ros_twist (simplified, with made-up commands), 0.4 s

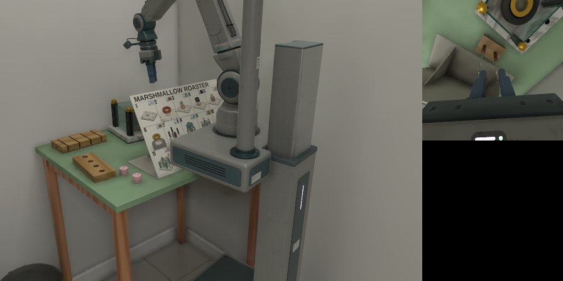R 495 -24 272, -10 -6 -99, 51 -86 -1, 22. Base. Camera -640 1029 617, 57 -73 -37, -78 -62 2

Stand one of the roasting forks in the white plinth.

twist: {linear: {x: -0.074, y: 0.041, z: -0.053}, angular: {x: -0.01, y: 0.04, z: -0.31}}
gripper: {position: 0.022}
cmd_vel: {linear: {x: 0.000, y: 0.000}, angular: {z: 0.000}}
